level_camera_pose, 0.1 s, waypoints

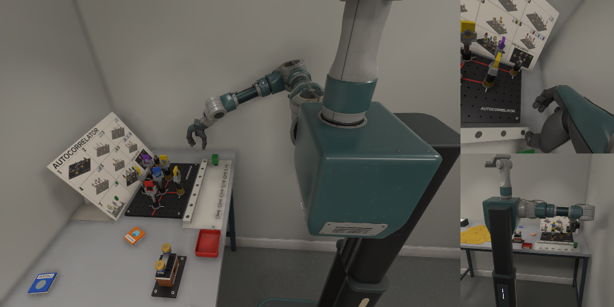R -173 563 889, -1 100 0, -85 -1 53, 45, tips 15 17 124, 24 77 125, 7 77 125, -10 40 66, -21 40 59. Base. Camera 698, -3 57 82, 100 5 0
R457641472499600500415499553045t500500500i500500500m500500500r500500500l500500500 B500500500

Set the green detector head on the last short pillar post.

R473652477500600500402500519045r500500499l500499501
